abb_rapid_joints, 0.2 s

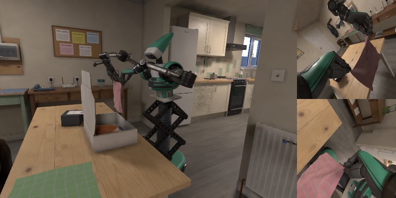R joints 133 28 -117 85 134 -110 136, 435 -113 1058, -42 46 -78, -20 -89 -42, 0, tips 14 48 122, 23 53 126, 5 48 125, -12 47 122, -28 49 109. L joints 80 76 -55 140 75 -52 29, 428 106 1056, 26 -22 -94, -71 61 -34, 0, tips 13 -48 124, 22 -51 126, 4 -48 126, -13 -47 122, -28 -49 109. Torso joints 221. Base. Camera 837 1292 1205, -46 -87 -21, -89 46 3
T_ROB_R: MoveAbsJ [133.0,28.4,-117.0,85.0,134.2,-109.9,136.3], vmax, fine, tool0;
T_ROB_R: g_MoveTo 0.0;
T_ROB_R: Set_thumb [14.3,48.4,122.1];
T_ROB_R: Set_index [22.5,52.8,126.4];
T_ROB_R: Set_middle [4.5,48.1,125.0];
T_ROB_R: Set_ring [-12.3,46.6,121.9];
T_ROB_R: Set_little [-28.0,48.8,108.9];
T_ROB_L: MoveAbsJ [79.6,75.7,-55.3,140.3,74.5,-51.9,29.4], vmax, fine, tool0;
T_ROB_L: g_MoveTo 0.0;
T_ROB_L: Set_thumb [13.1,-48.1,123.6];
T_ROB_L: Set_index [22.0,-50.7,125.8];
T_ROB_L: Set_middle [3.6,-48.2,126.1];
T_ROB_L: Set_ring [-12.9,-46.7,121.7];
T_ROB_L: Set_little [-27.9,-49.2,109.1];
Set_torso [220.5];
Set_base [0.0,0.0,0.0];

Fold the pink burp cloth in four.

T_ROB_R: MoveAbsJ [133.0,28.4,-117.0,84.9,134.2,-110.0,136.3], vmax, fine, tool0;
T_ROB_R: Set_thumb [20.2,78.4,103.9];
T_ROB_R: Set_index [18.9,28.5,114.2];
T_ROB_R: Set_middle [4.9,37.5,119.1];
T_ROB_R: Set_ring [-12.3,46.5,121.9];
T_ROB_R: Set_little [-27.9,48.7,108.9];
T_ROB_L: MoveAbsJ [79.6,75.7,-55.3,140.2,74.5,-52.0,29.4], vmax, fine, tool0;
T_ROB_L: g_MoveTo 0.4;
T_ROB_L: Set_thumb [20.1,-82.7,103.2];
T_ROB_L: Set_index [17.6,-27.1,113.5];
T_ROB_L: Set_middle [5.1,-35.6,118.9];
T_ROB_L: Set_ring [-12.9,-46.6,121.7];
T_ROB_L: Set_little [-27.8,-49.1,109.1];
Set_base [0.0,-0.1,0.0];
